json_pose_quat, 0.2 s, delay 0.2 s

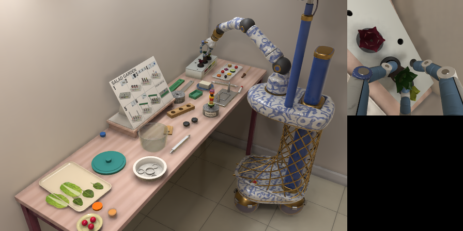R 716 -223 1003, 49 4 -87, 51 -82 25, 34, tips 0 -24 147, 21 12 146, -22 14 147. Base. Camera -441 2019 2074, 45 -70 -55, -84 -54 0
{"arm": {"position": [0.716, -0.223, 1.003], "rotation": [0.057, 0.922, 0.293, 0.248], "gripper": 0.034, "thumb": [0.000, -0.024, 0.147], "index": [0.021, 0.012, 0.146], "middle": [-0.022, 0.014, 0.147]}, "base": [0.000, 0.000, 0.000]}

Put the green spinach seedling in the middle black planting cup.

{"arm": {"position": [0.716, -0.222, 0.967], "gripper": 0.031, "thumb": [0.000, -0.023, 0.147], "middle": [-0.021, 0.012, 0.147]}}
